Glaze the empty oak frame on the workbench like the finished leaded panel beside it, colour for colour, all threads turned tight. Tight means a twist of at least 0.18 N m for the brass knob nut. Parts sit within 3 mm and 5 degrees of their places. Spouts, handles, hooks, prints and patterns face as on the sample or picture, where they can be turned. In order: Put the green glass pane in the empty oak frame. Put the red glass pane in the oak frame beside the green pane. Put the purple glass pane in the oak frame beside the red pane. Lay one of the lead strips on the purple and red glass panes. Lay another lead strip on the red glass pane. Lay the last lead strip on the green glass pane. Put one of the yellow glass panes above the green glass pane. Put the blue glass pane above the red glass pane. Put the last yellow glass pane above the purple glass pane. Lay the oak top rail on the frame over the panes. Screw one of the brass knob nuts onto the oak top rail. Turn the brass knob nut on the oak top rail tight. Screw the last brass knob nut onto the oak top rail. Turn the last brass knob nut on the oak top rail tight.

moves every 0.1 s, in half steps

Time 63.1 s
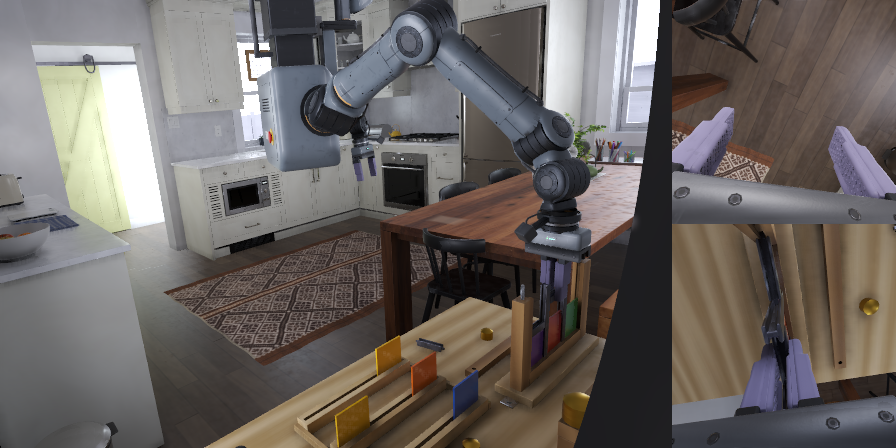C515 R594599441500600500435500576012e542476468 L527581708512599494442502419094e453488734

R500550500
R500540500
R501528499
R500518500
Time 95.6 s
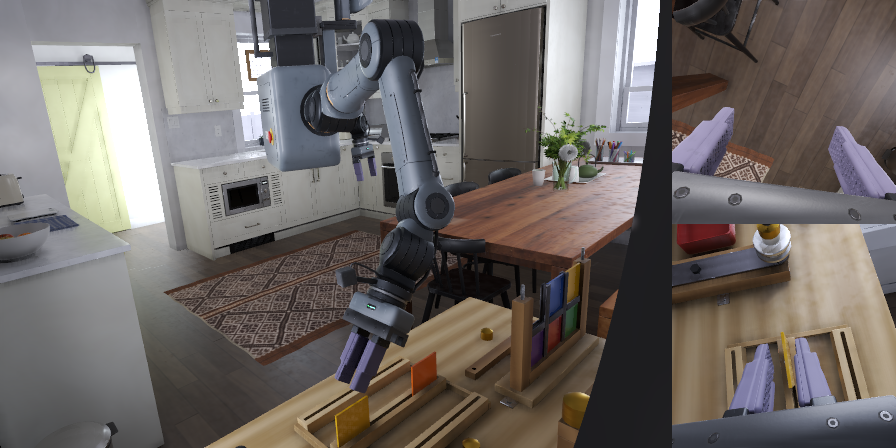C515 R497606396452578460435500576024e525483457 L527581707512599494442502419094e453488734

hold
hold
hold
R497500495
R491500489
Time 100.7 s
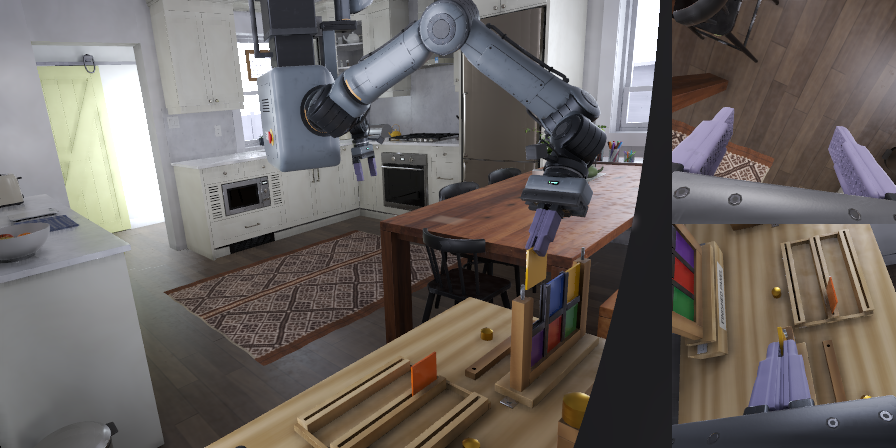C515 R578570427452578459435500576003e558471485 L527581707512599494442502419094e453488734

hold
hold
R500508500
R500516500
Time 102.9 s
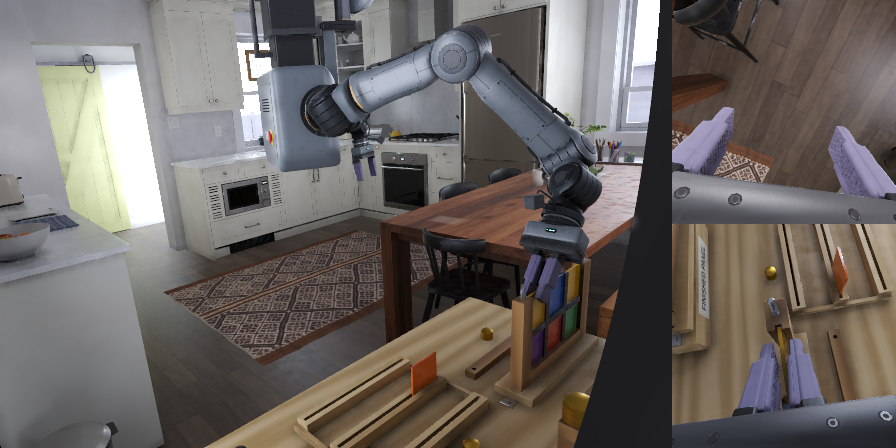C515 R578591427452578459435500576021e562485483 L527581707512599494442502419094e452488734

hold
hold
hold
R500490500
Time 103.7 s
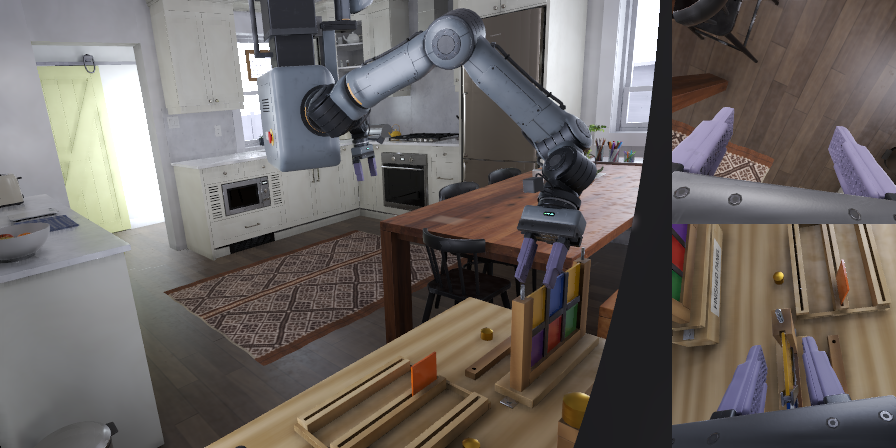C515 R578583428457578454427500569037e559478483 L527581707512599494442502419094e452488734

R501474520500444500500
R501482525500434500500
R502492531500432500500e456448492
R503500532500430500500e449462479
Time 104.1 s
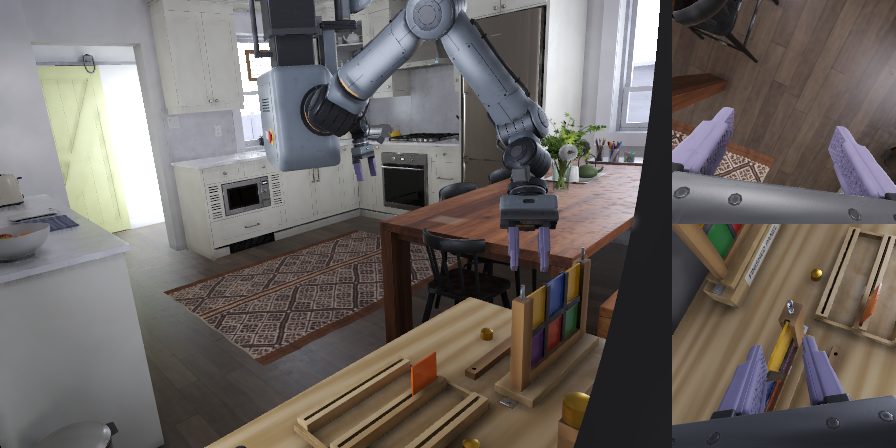C515 R579579434485578439403500525037e551464483 L527581707512599494442502419094e453488734

R504506531500430500500e440478465
R506512529500430500500e445484469
R506520527500430500500e458484481
R507528522500430500500e465488485
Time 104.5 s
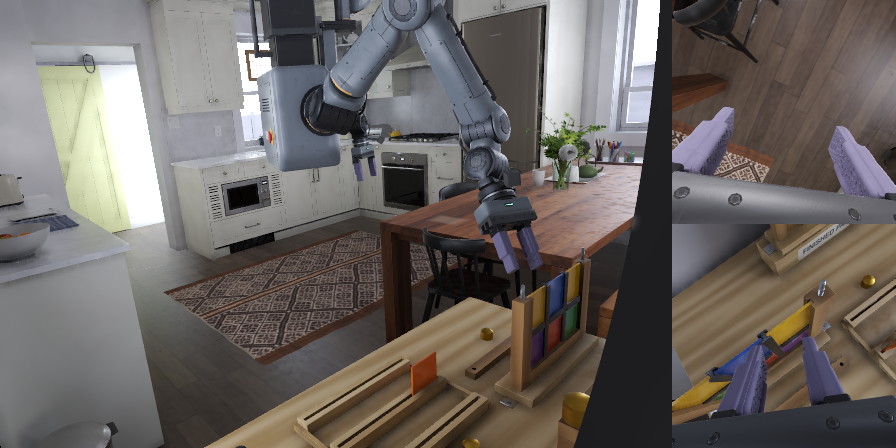C515 R580583441518578440404500472037e540460477 L527581707512599494442502419094e452488734

R508534518500430500500e468496482
R508538518500430500500e472502480
R507538519500428500500e479510478
R507538519500428500500e486520477
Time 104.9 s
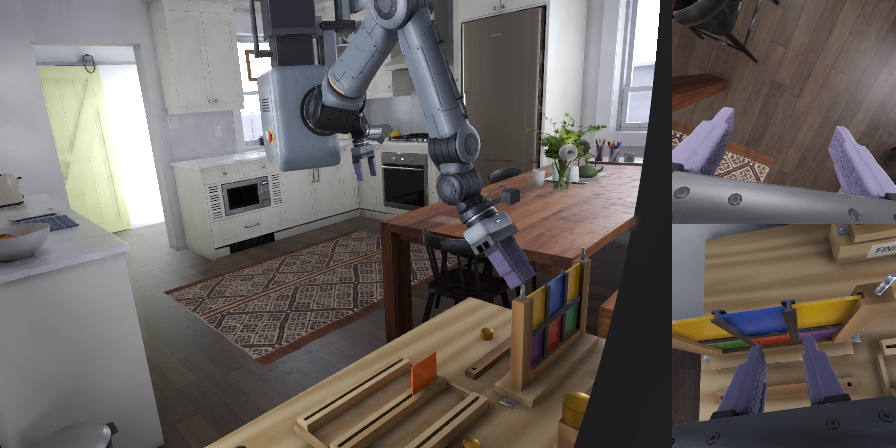C515 R581591445546578457432500427037e534460473 L527581707512599494442502419094e452488734

R505536518501428499500e494532473
R504536520501428499500
R503536521499428499500
R501538523500428500500
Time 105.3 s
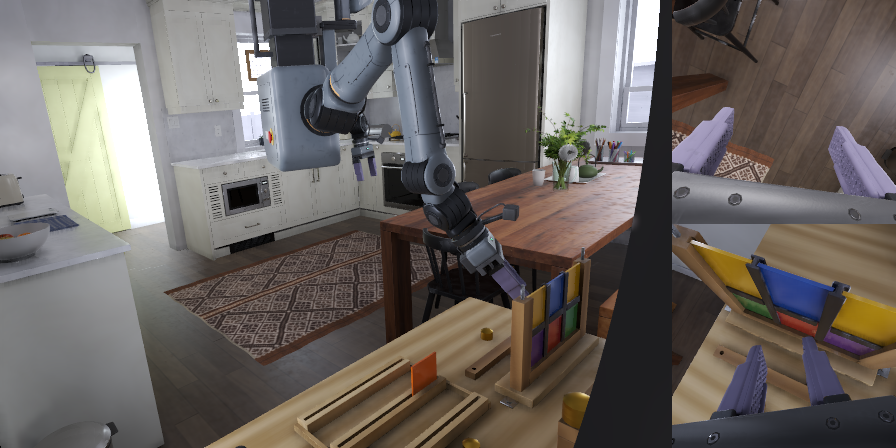C515 R582599450561578486479500402037e533468467 L527581707512599494442502419094e452488734

R498538523500428500500
R498538523500428500500
R496538523500428500500
R496536523501430499500
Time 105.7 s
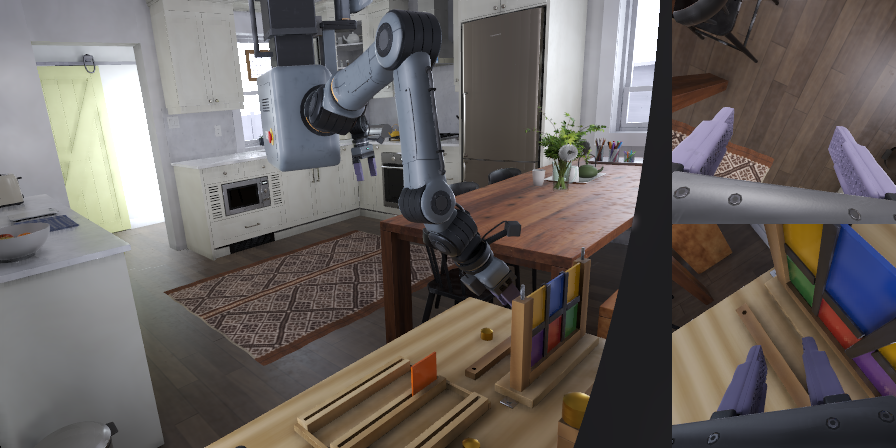C515 R581607455560578520533500406037e533480461 L527581707512599494442502419094e453488734

R491536522500434500500
R492530517500446500500
R495520512500462500500
R497512506500478500500
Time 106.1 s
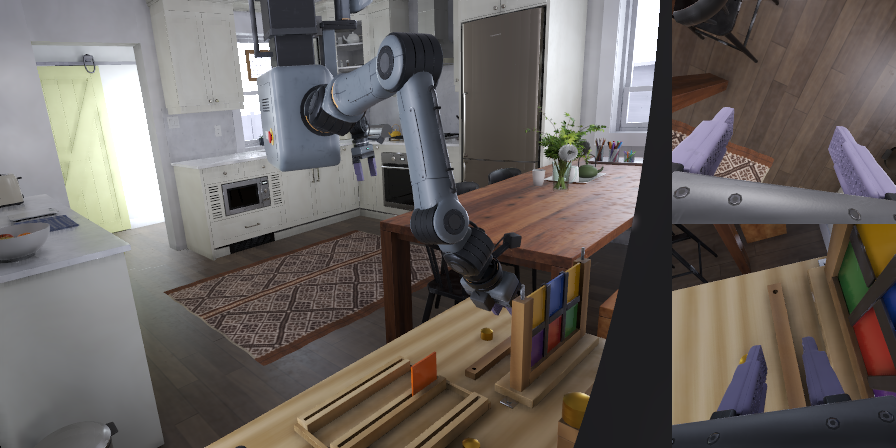C515 R580613458549578540564499423037e533489458 L527581707512599494442502419094e453488734

R500504503500490500500
hold
hold
hold
R500516500
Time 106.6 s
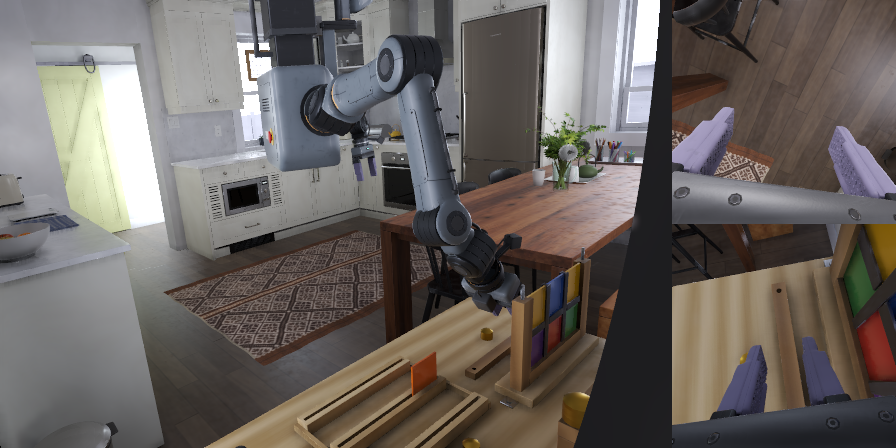C515 R580613458548578541566499425037e533490458 L527581707512599494442502419094e453488734

R500532500
R499544501
R500548500
R499546499
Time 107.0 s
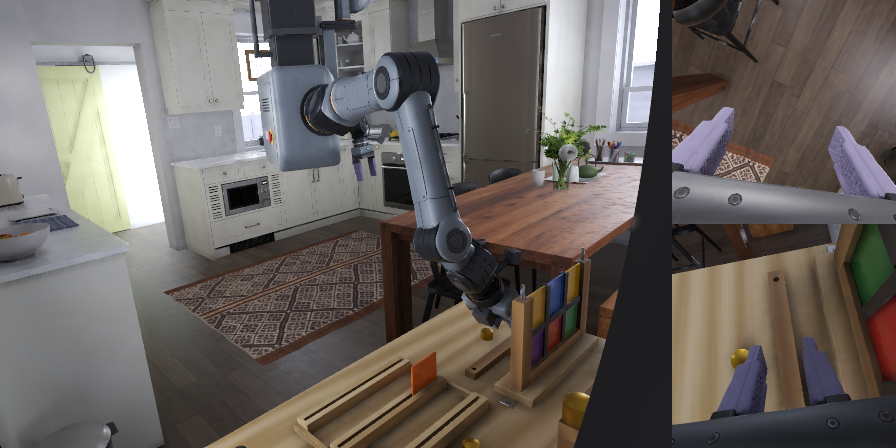C515 R580622459548577542566500425037e531498456 L527581707512599494442502419094e453488734

R500540500500502503500
R500534500
R500526500500500500500
R500514500
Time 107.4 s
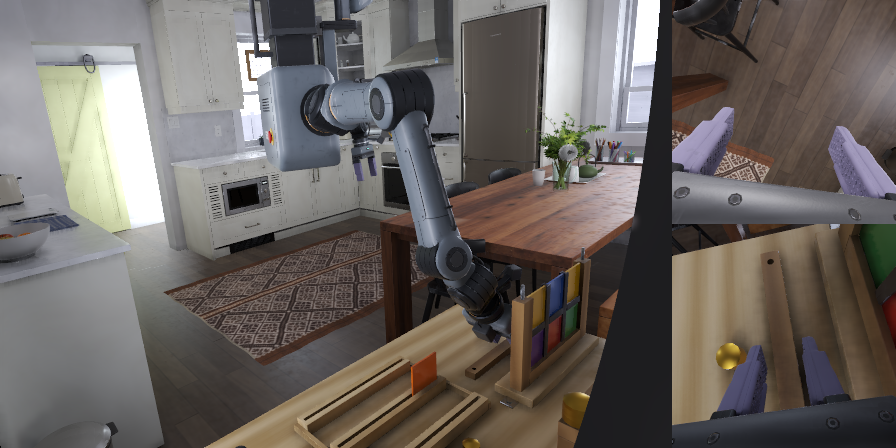C515 R580630458547578542566500425037e528505454 L527581707512599494442502419094e453488734

hold
hold
hold
R499500499500500500463
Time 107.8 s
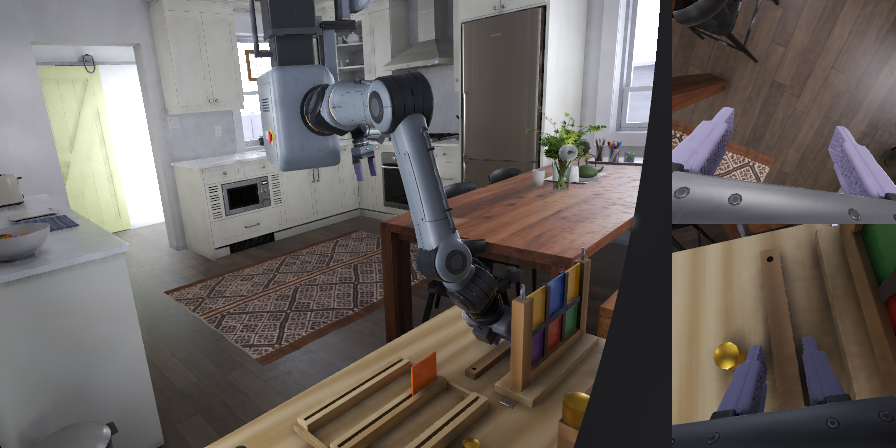C515 R580630459547578542566500425037e528505454 L527581707512599494442502419094e453488734

hold
hold
hold
hold
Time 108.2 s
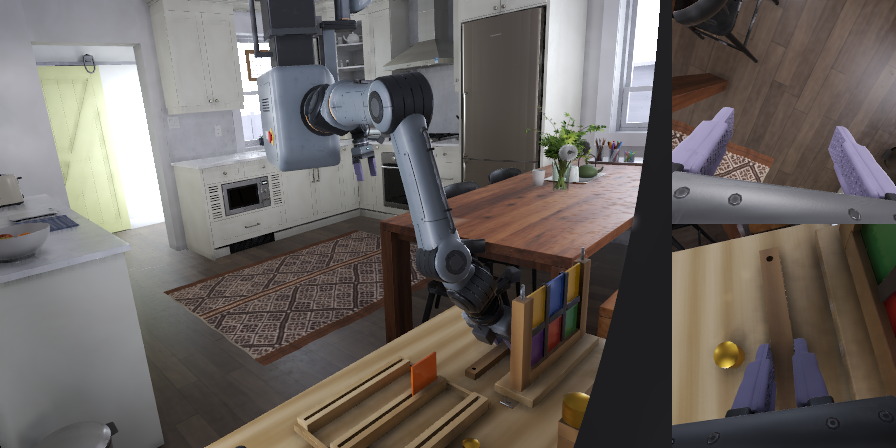C515 R580630458547578542566500425021e528506454 L527581707512599494442502419094e453488734

hold
R500498500
R500484500
R500464500
R503440500
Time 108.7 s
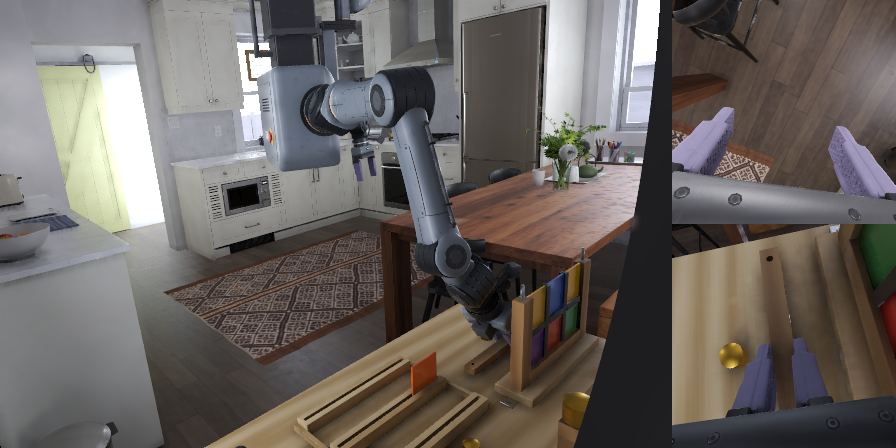C515 R580626458547578541566500425021e529502455 L527581708512599494442502419094e453488734

R503422497
R507410493
R511408488e524426530
R520408481
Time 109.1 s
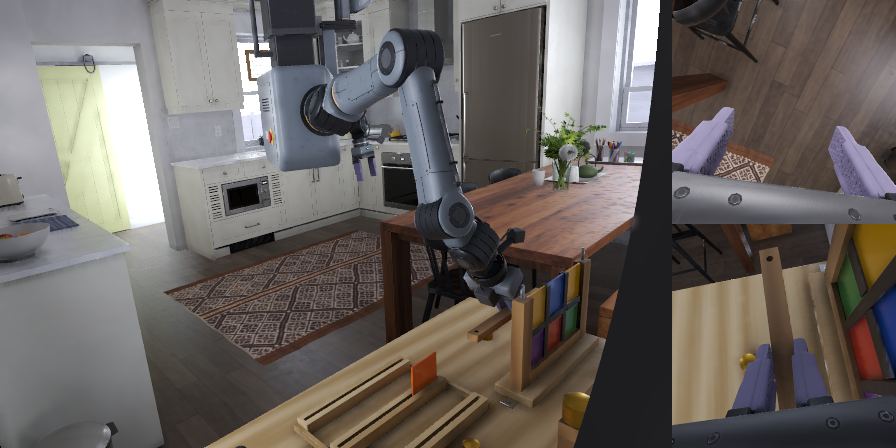C515 R581608457547578541566500424021e535485460 L527581707512599494442502419094e453488734

R527408473
R530408470
R530410470500502500500
R530410470
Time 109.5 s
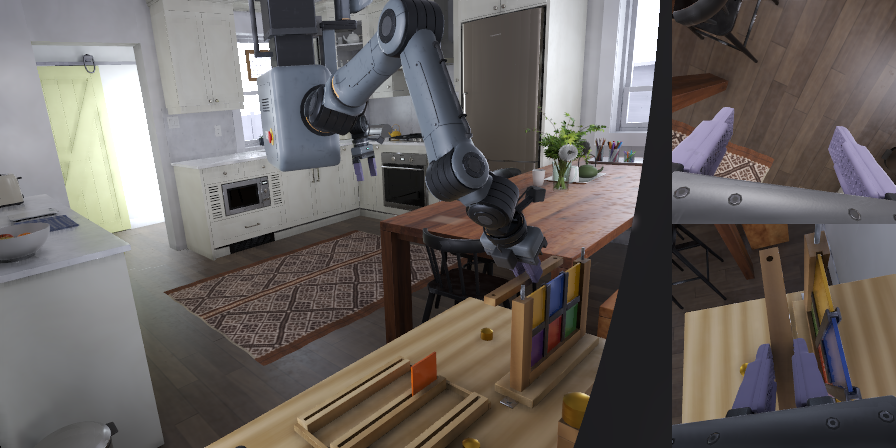C515 R587587451547578541565500424021e535473465 L527581707512599494442502419094e453488734

R528414469
R531434466
R534462466
R523494478
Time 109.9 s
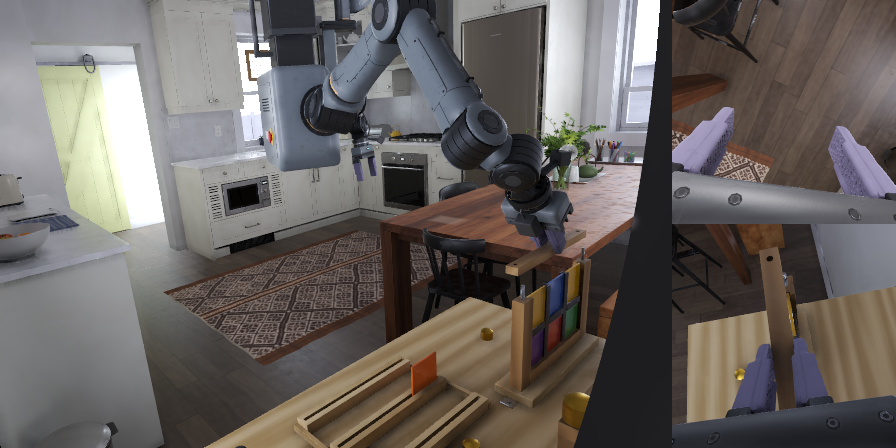C515 R594573443547578541565500424021e532468466 L527581707512599494442502419094e453488734

R509518490
R503518497
hold
hold
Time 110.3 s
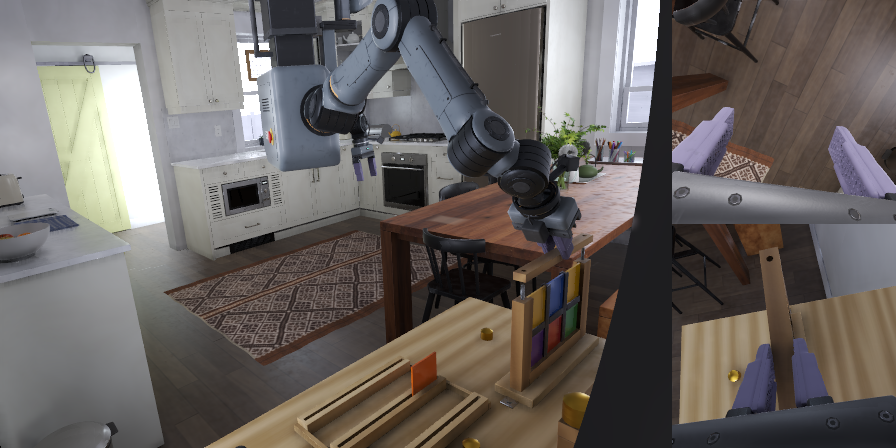C515 R595575442548578541565500424021e532471465 L527581707512599494442502419094e453488734

hold
R499506499
R499512499
R500514500
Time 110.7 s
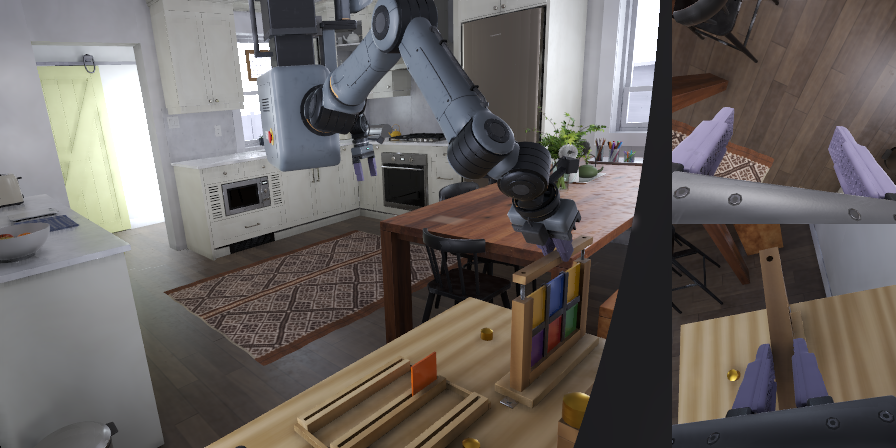C515 R595577442548578541565500424021e532472464 L527581707512599494442502419094e453488734

R500510500
R500508500
R500508500
R500506500
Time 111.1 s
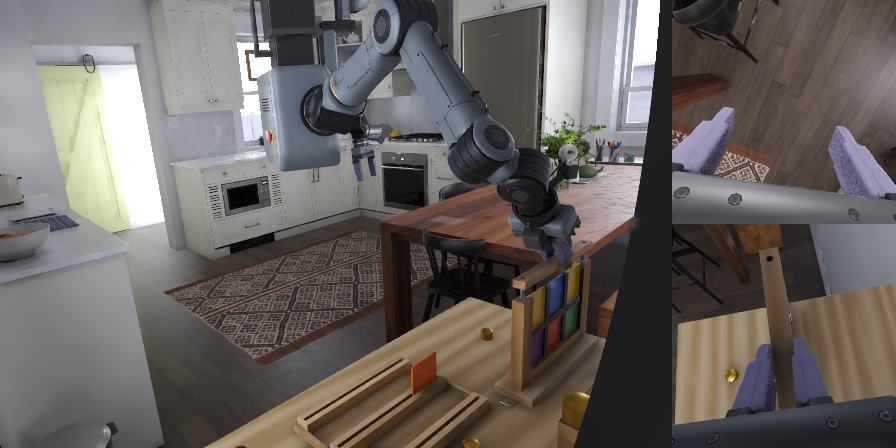C515 R595579442548578541565500424021e533474464 L527581707512599494442502419094e453488734

hold
hold
R500512500
R500524500
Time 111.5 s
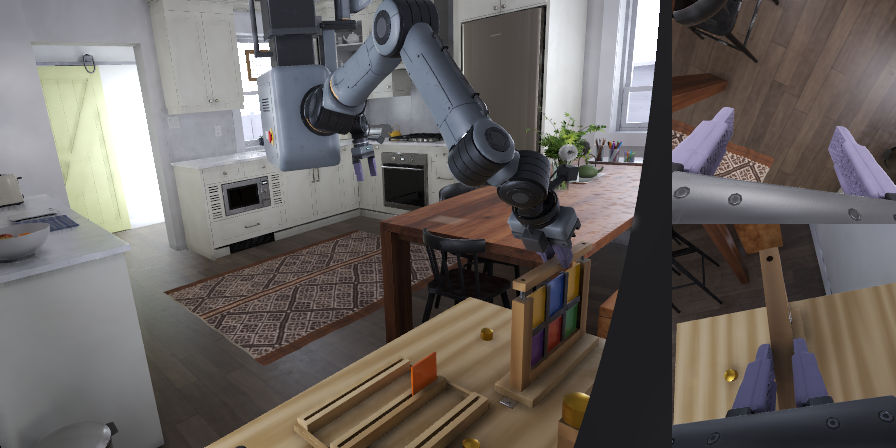C515 R595580442548578541565500424021e533474464 L527581707512599494442502419094e453488734

R500528500
R500522500
R499512499
hold
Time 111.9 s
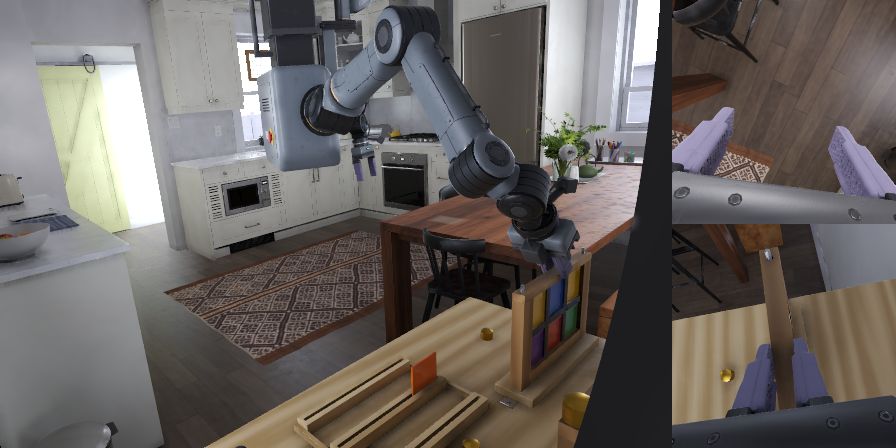C515 R595585442548578541565500424021e533478462 L527581707512599494442502419094e453488734

hold
R500502500500500500521
hold
hold
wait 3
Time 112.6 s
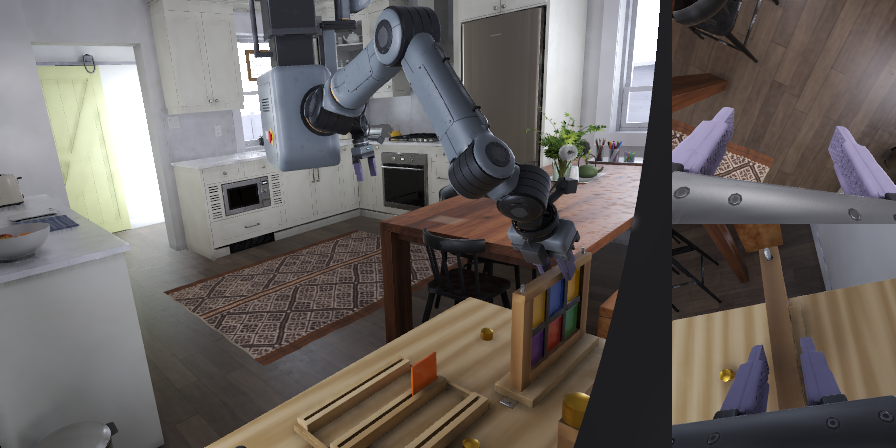C515 R595585442548578541565500424040e533478462 L527581707512599494442502419094e453488734

hold
R500500500
R499498501
R499484501
R496466504499500501500
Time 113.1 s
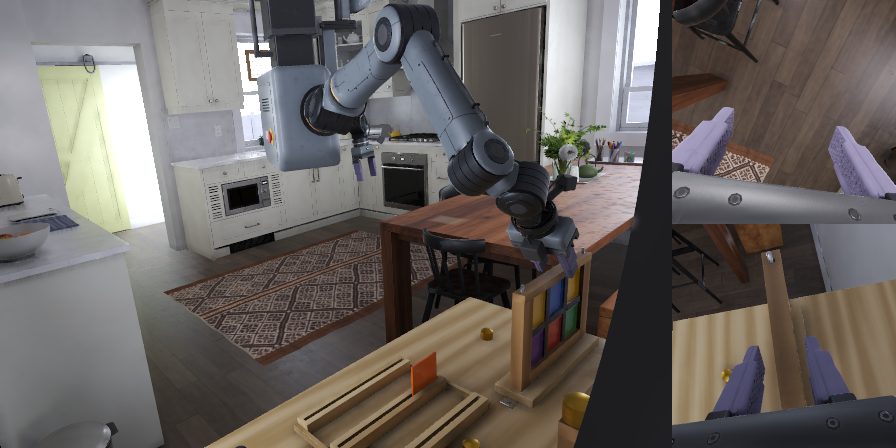C515 R595583442548578541565500424042e533477463 L527581708512599494442502419094e453488734

R485460519495492506500
R472466540489482512500e532440551
R459484557484478515500
R454502566482476517500
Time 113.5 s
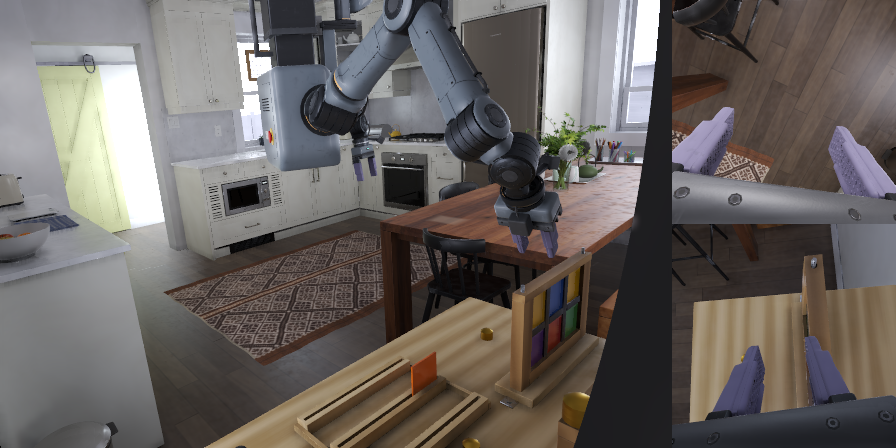C515 R588577452536585538574499433042e539464473 L527581707512599494442502419094e453488734

R456524560481474518500
R462542549480474517500
R469562537481474515500
R475576528479474514500
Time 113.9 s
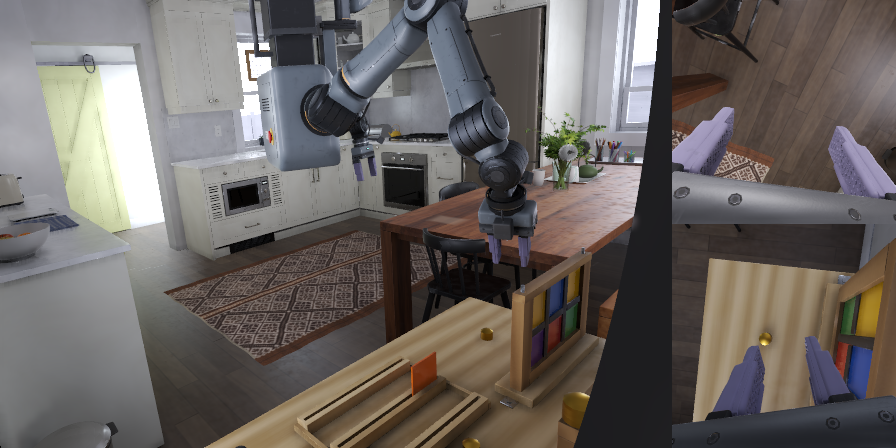C515 R580588462518594530586500449042e551462485 L527581707512599494442502419094e453487734

R477584522478474513500e535526515
R480584522477474511500e514522496
R480582519477474511500e508522491
R481580521476476508500e509532487
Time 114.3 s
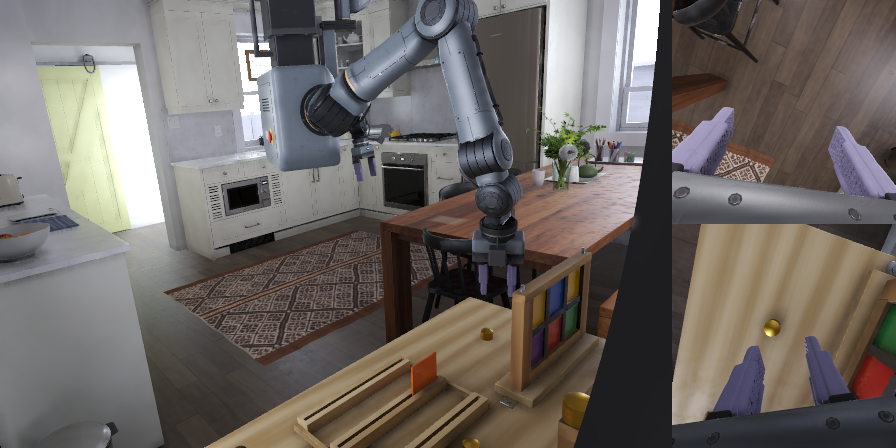C515 R576607466505599515594500467042e556468486 L527581707512599494442502419094e453488734

R483576519478476507500e512536487
R482570517478478507500e512540484
R488552513482484505500e503534481
R492534509487490502500e498524482
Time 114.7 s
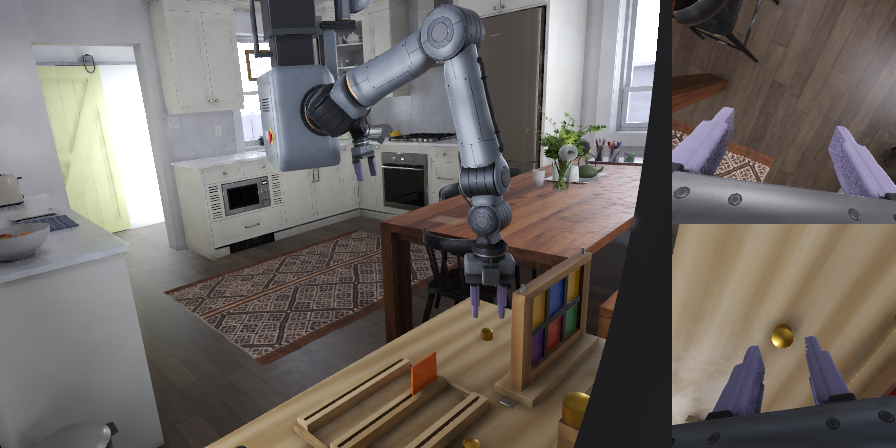C515 R573620470500600502598500481042e558476482 L527581708512599494442502419094e453488734

R497516503494494500500e498512490
hold
hold
hold
R499516499
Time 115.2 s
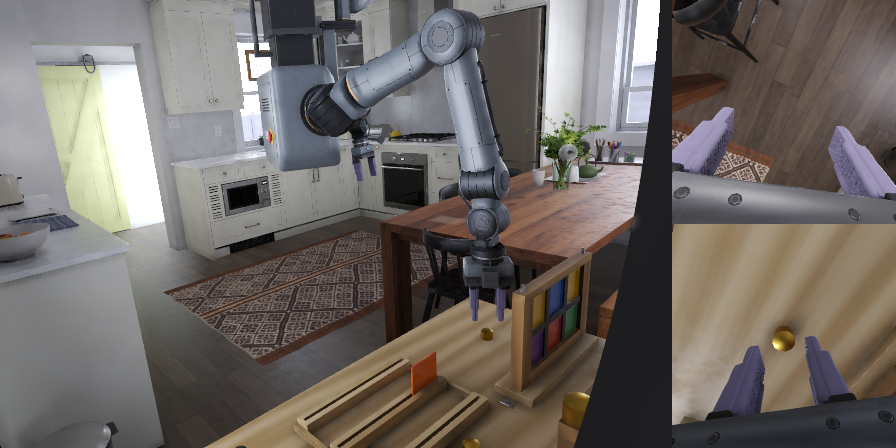C515 R573621470500600500599500483042e558478481 L527581707512599494442502419094e453488734

R500530497
R499536499e496532480
R500534500e486532471
R500530500e483534468
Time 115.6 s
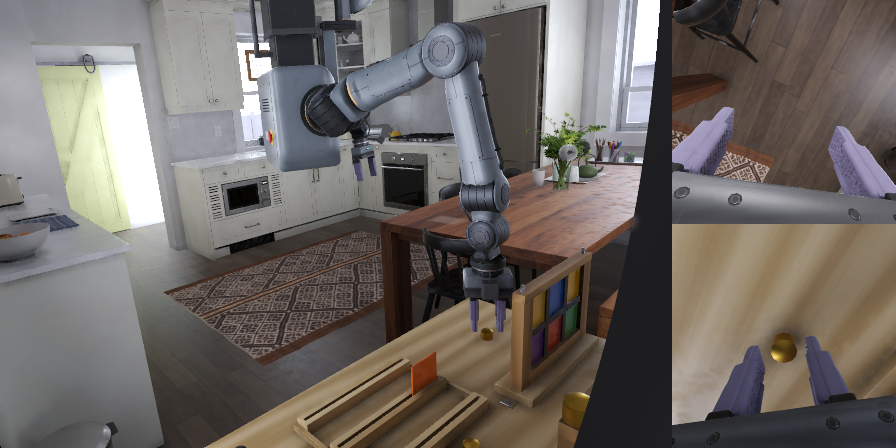C515 R572629470500600500598500483042e557485477 L527581708512599494442502419094e452488734

R500526500e486524477
Re494516489
R500504500
hold
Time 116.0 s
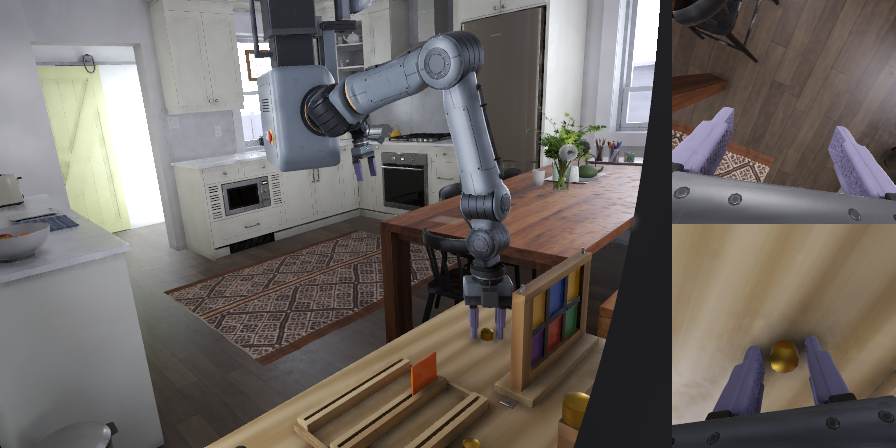C515 R573632470500600500598500483042e555488474 L527581707512599494442502419094e452488734

hold
R500500500500500500460
R500500500500500500460
R500500500500500500460
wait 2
R500500500500500500465
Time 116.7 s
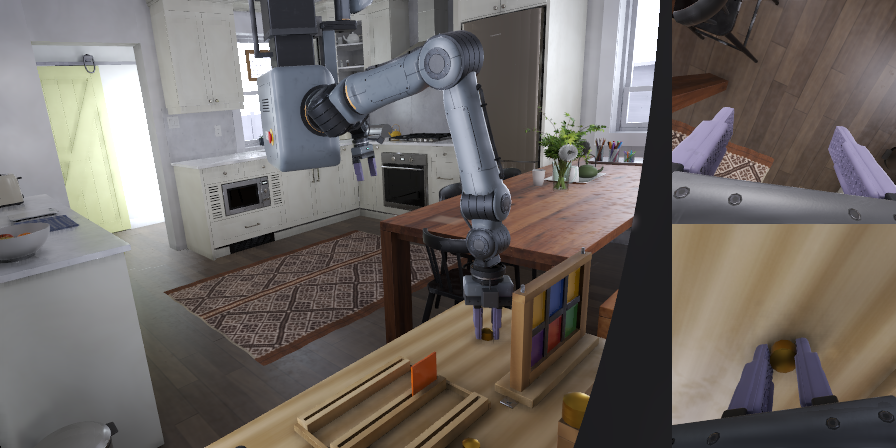C515 R572632470500600500598500483025e555488474 L527581707512599494442502419094e452488734

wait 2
R500498500
R500484500
R500464500
R501440501
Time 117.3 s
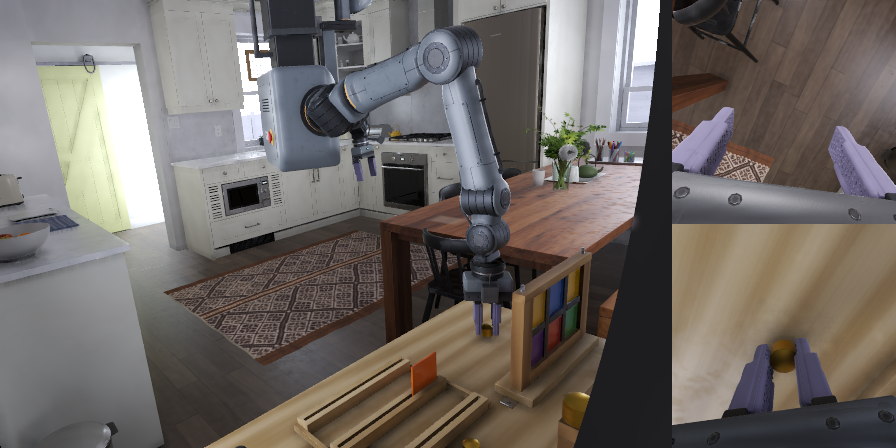C515 R572628470500600500598500483025e555484474 L527581708512599494442502419094e452488734

R501422501
R504412498
R508410497
R519414493500494500500e473430524
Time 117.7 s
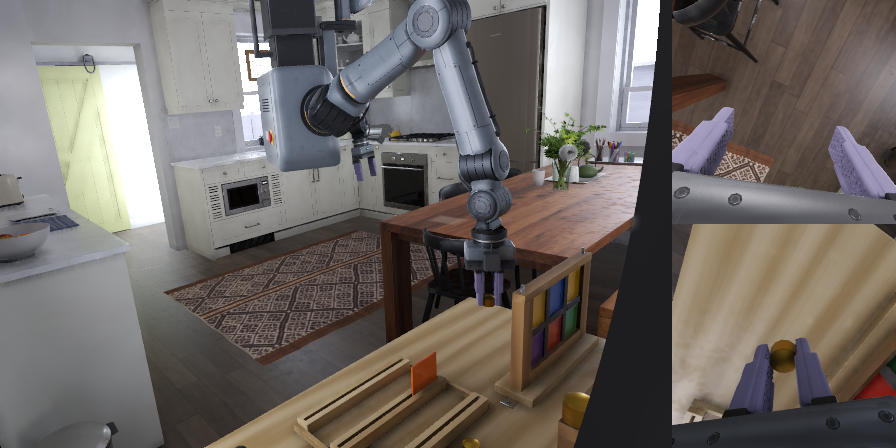C515 R573610470500600500598500483025e550468480 L527581707512599494442502419094e452488734

R531418490500488500500e458446505
R546428485499478501500e461464495
R559434483499470501500e473480494
R570440479500466500500e493486507
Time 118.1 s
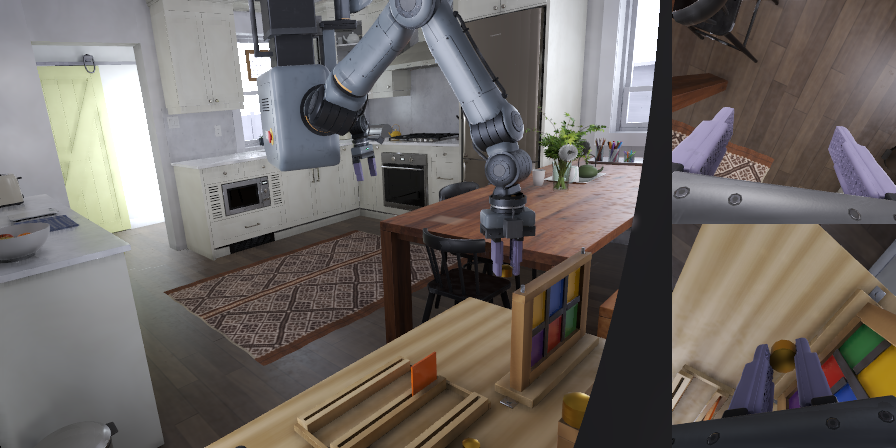C515 R583593467500600500600500498025e543459480 L527581707512599494442502419094e453488734

R574444478500466500500e513490522
R577444477500464500500
R577444477500464500500
R577448477500466500500
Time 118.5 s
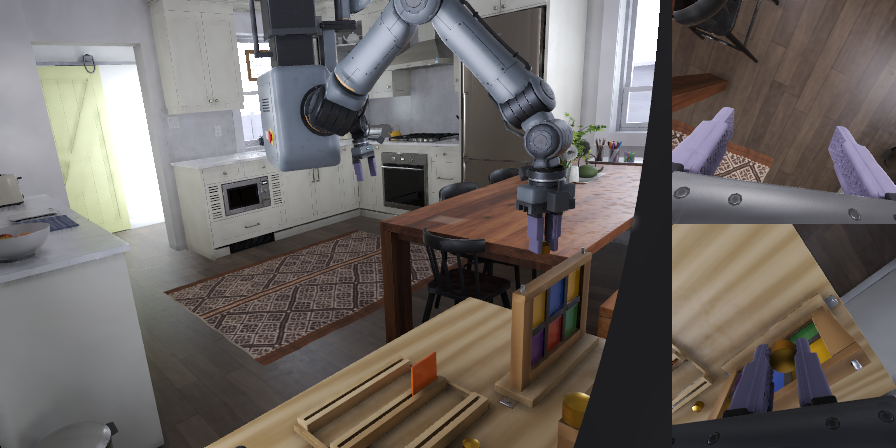C515 R599581462500600500597500525025e547457486 L527581707512599494442502419094e453488734

R577456477500468500500
R573474479500470500500
R563494481500474500500
R539514487500484500500
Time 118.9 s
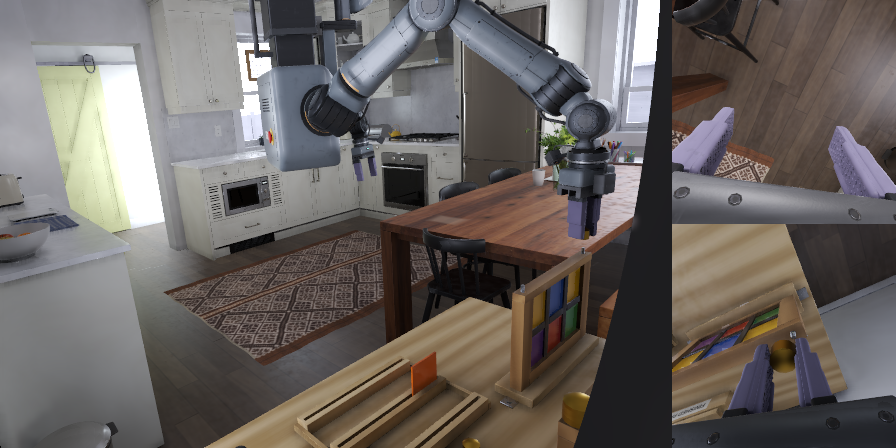C515 R615575457499600500589501547025e555461490 L527581707512599494442502419094e453488734

R518522495
R505516497
R503506500500500497500
R500500500
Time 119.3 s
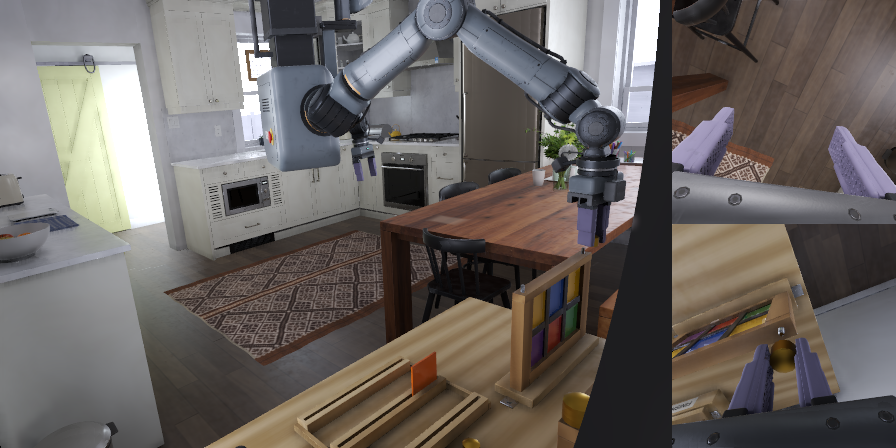C515 R618578456500600500587500549025e557465490 L527581707512599494442502419094e453488734

hold
R499500501
R497502506
R494502513
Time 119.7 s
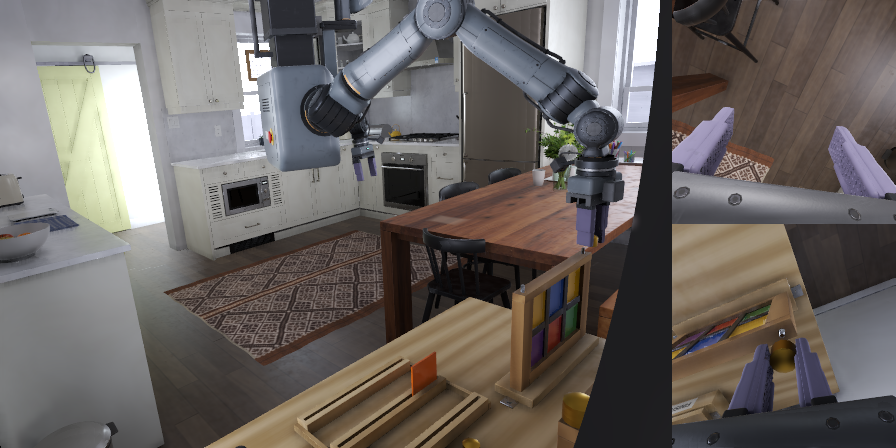C515 R617578457500600500587500549025e557464490 L527581707512599494442502419094e453488734

R494502516
R494504513
R496508507
R499508501
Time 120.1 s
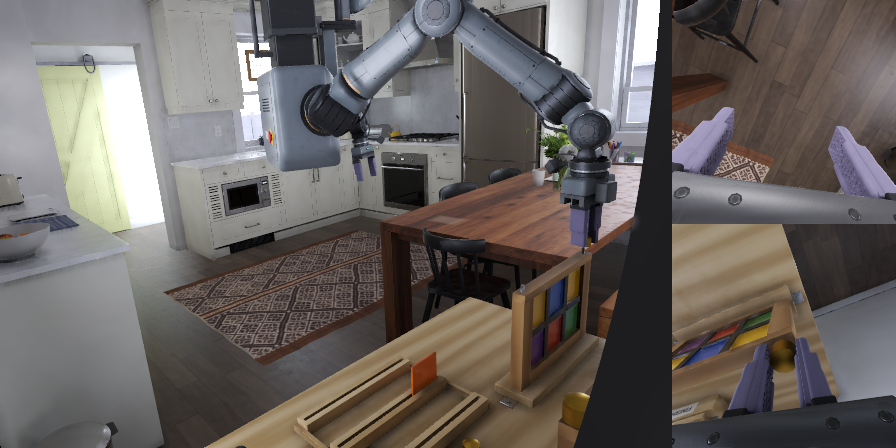C515 R616579459500600500587500549025e556463490 L527581707512599494442502419094e453488734

R500508500
R500508500
R500506500
hold
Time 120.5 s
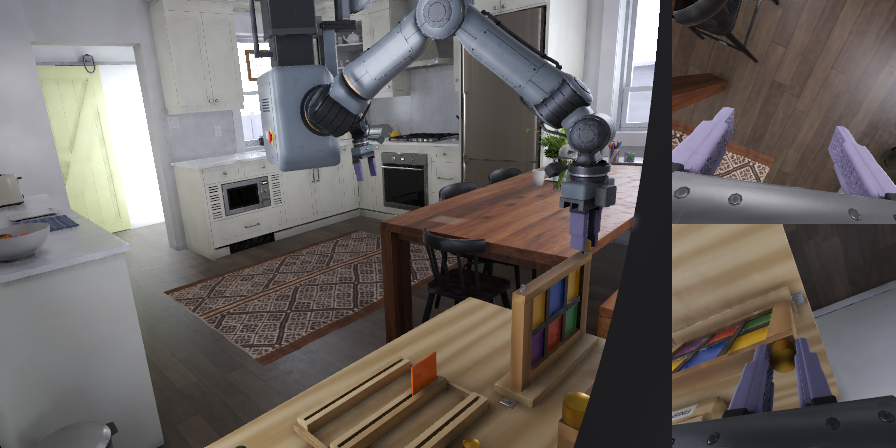C515 R616581460500600500587500549025e557464490 L527581707512599494442502419094e453488734

hold
R500506500
R500510500499506501500
R500508500499542501500
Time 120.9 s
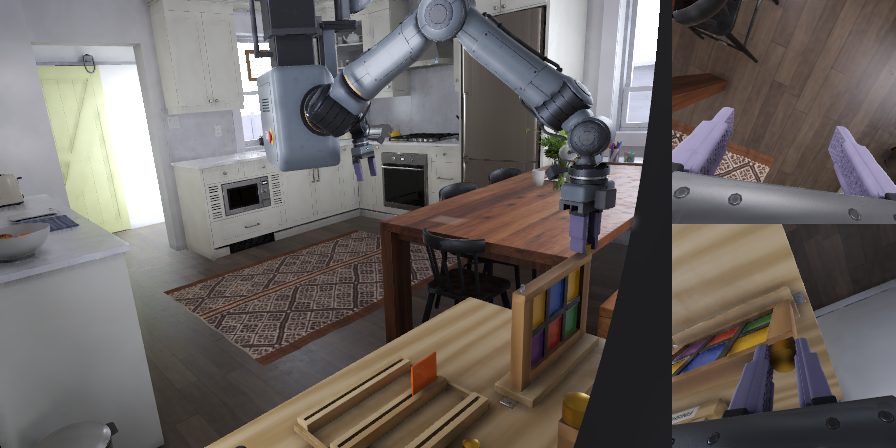C515 R616582459500600500590500544025e557465490 L527581707512599494442502419094e453488734

R500504500500580500500
R500504500500598500500
R500502500500604500500
R500504500500604500500
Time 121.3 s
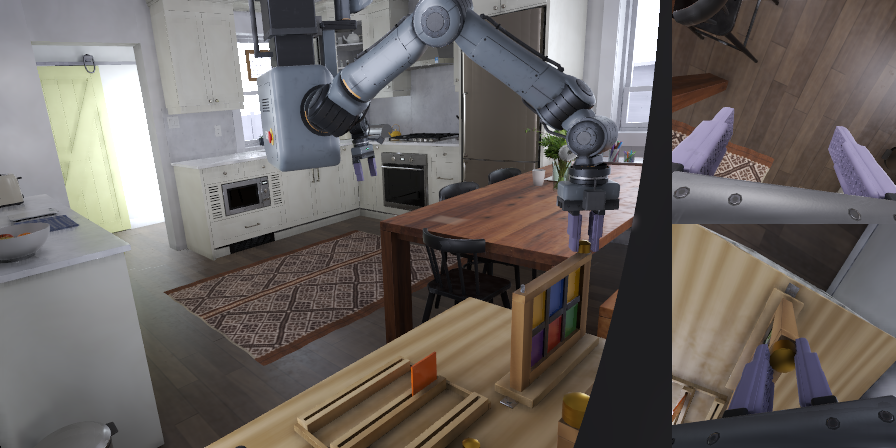C515 R616582459499600500596500472025e554467484 L527581707512599494442502419094e453488734

R500504500500602500500
R500502500500602500500
R500502500500604500500
R500502500499604499500
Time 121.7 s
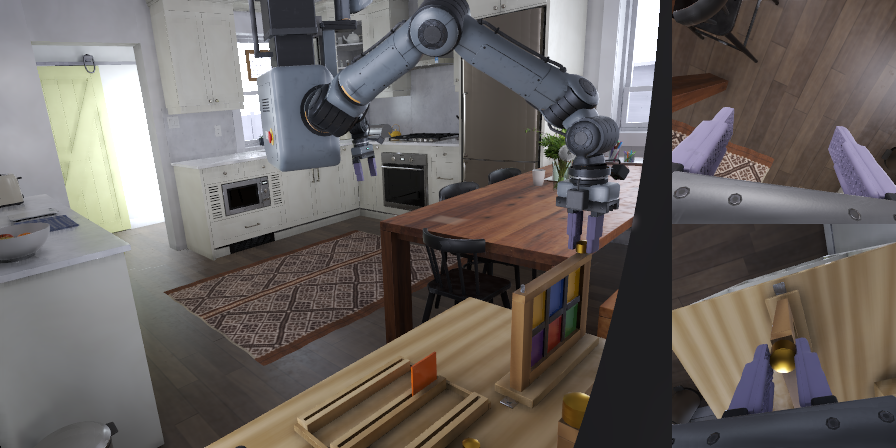C515 R616582459499600500549500413025e551471478 L527581707512599494442502419094e452488734

R500504500499602499500
R501504501500602500500
R501504501500602500500
R500504500499602499500
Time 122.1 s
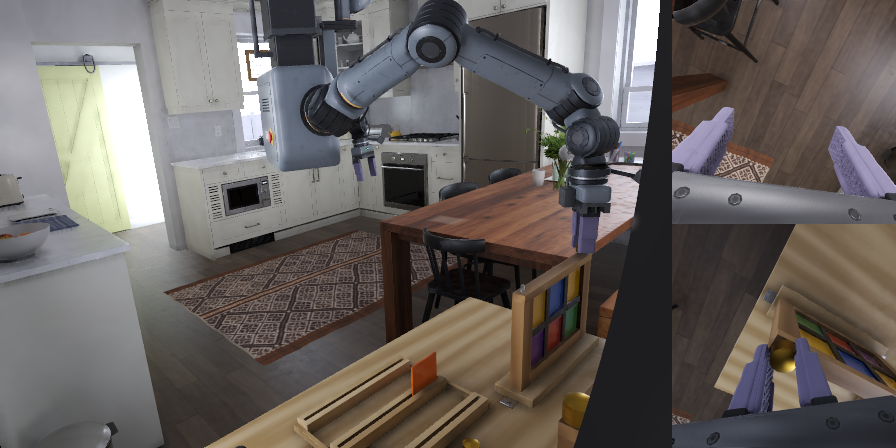C515 R616582460500600500475500403025e549476473 L527581707512599494442502419094e453488734

R500504500499604499500
R500504500500604500500
R501504501500602500500
R501504501500602500500
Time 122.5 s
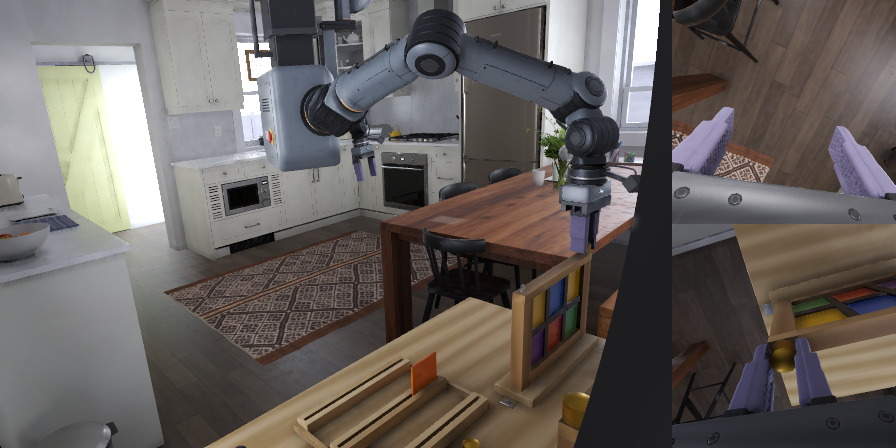C515 R616582460500600500414500448025e547481469 L527581707512599494442502419094e453488734

R501504501500602500500
R501504501500602500500
R501504501500604500500
R501504501500604500500
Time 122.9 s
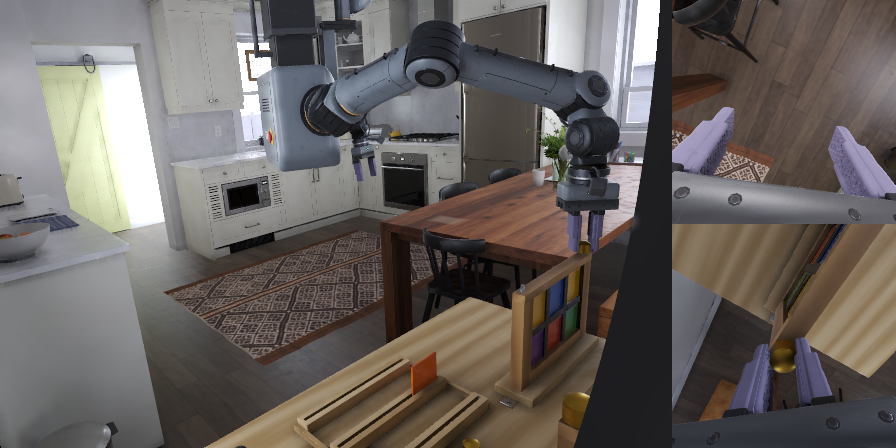C515 R616582460500600500403500523025e546486467 L527581707512599494442502419094e453488734

R500504500500602500500
R501504501500602500500
R501502501500602500500
R501502501500602500500
